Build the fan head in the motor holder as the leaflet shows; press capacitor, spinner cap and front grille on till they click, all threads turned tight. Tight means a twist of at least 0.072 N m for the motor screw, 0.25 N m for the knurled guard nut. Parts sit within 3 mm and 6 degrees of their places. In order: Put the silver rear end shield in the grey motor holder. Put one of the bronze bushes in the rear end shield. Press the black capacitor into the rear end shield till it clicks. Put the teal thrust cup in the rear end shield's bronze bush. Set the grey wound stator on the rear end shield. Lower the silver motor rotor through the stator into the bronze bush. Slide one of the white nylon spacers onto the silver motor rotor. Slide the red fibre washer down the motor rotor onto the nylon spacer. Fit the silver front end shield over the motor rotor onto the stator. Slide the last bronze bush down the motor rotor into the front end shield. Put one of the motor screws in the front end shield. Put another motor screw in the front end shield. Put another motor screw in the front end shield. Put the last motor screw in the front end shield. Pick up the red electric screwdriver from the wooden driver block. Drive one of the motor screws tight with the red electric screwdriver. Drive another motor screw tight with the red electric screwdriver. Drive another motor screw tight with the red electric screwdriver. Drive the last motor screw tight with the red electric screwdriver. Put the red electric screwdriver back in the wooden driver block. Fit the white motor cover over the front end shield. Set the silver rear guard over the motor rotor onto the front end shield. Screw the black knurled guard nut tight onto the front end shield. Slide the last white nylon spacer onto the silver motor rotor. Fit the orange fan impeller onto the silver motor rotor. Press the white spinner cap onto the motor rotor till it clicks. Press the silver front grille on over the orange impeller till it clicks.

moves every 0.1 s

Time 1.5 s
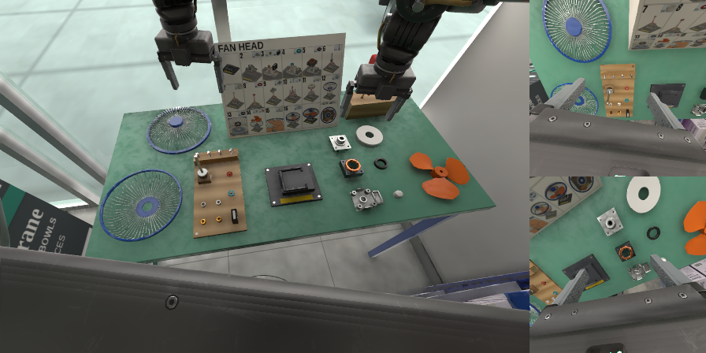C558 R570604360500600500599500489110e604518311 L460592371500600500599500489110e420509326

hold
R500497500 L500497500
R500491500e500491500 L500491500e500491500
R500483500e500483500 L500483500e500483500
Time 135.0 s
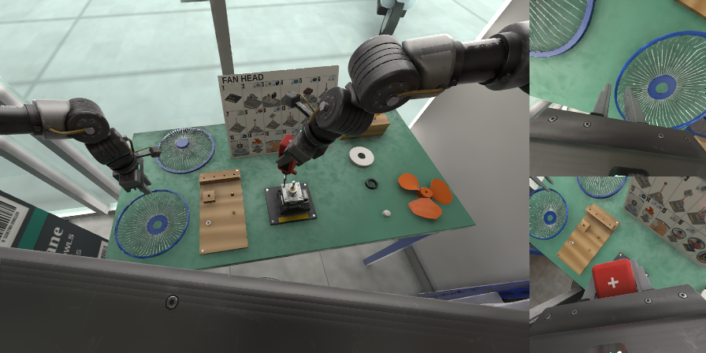C558 R516616336460588525551499586042e602538318 L406662336500600500531500405024e367557305

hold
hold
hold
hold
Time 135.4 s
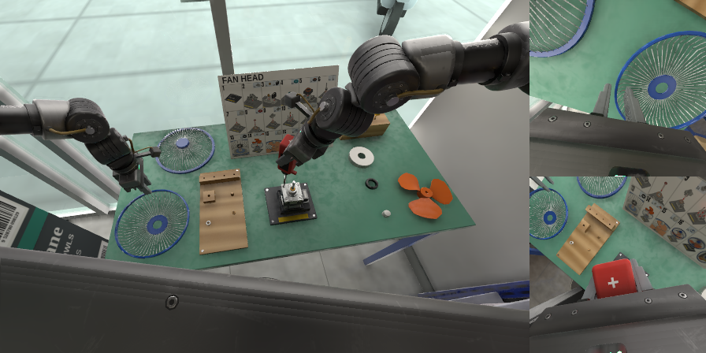C558 R516616336460588525551499586042e602538318 L406662336500600500531500405024e367557305

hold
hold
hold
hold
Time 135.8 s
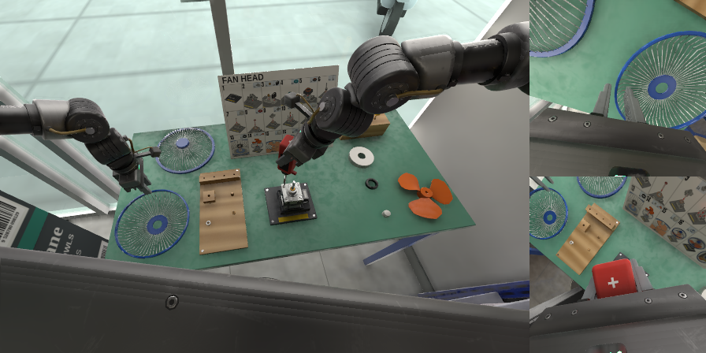C558 R516617336460588525551499586042e602538318 L406662336500600500531500405024e367557305

R501505500
R501505500499501501500
hold
hold
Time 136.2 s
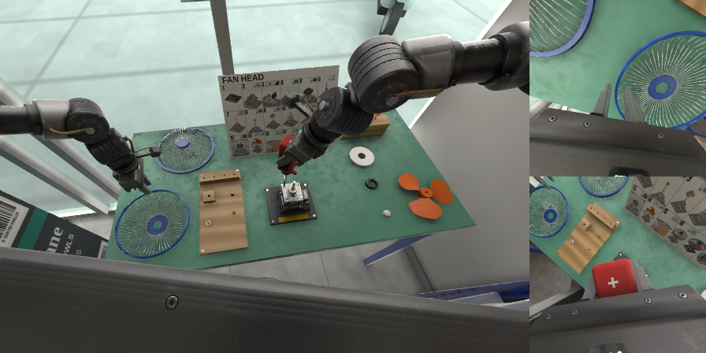C558 R515617336460588524549499587042e602538318 L406662336500600500531500405024e367557305

hold
hold
R501503500499500501500
R501500500499497501500
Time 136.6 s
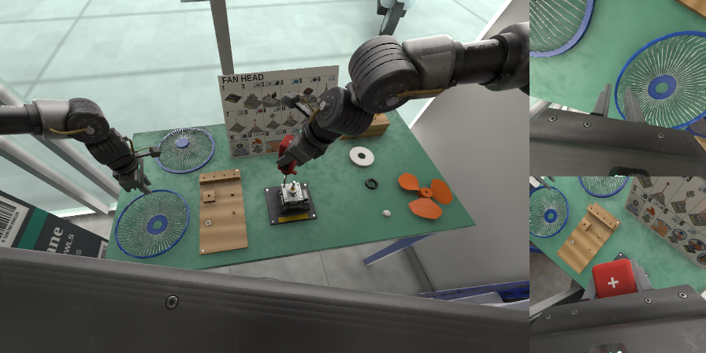C558 R516617336459588524549499587042e603538317 L406662336500600500531500405024e367557305

R500498499499496501500
R500495499
R500491499500502500500
R500488500500506500500
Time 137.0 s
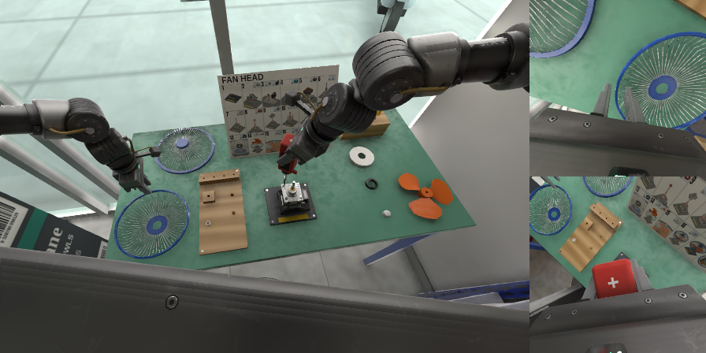C558 R516615336458588522547500588042e604537316 L406662336500600500531500405024e367557305

R500492500500505500500
hold
hold
R501499500
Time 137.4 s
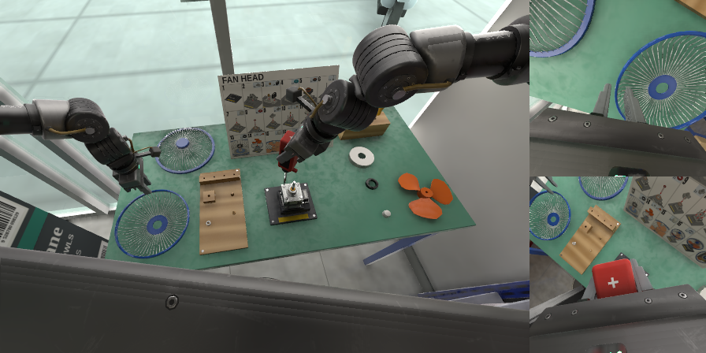C558 R516613336459588524551500586042e603536317 L406662336500600500531500405024e367557305

hold
hold
hold
hold
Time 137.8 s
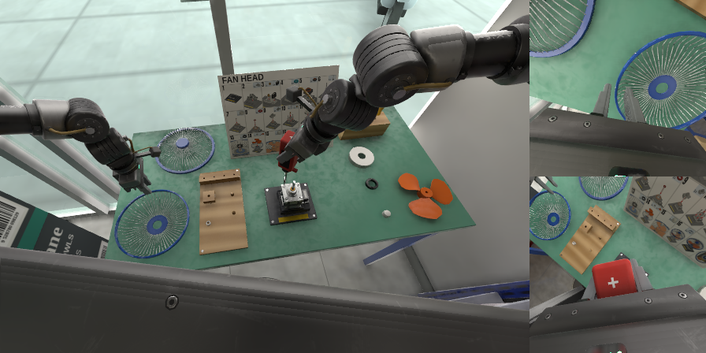C558 R516613336459588524551500586042e603536317 L406662336500600500531500405024e367557305

R500500498
R501499495
R501499490
R502499486
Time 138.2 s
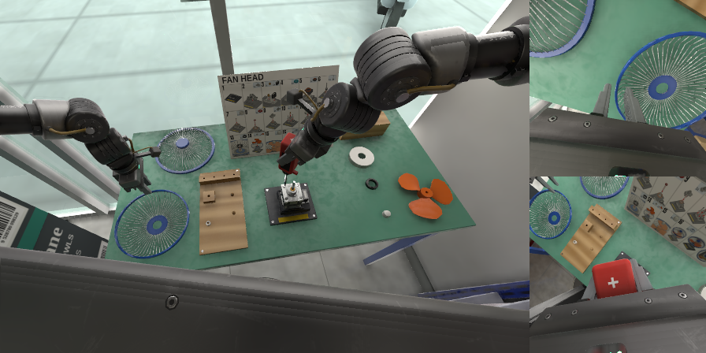C558 R516613333459588524551500586042e603536316 L406662336500600500531500405024e367557305

R503500483
R503499482e499495499
R502499484e499494499
R502499487
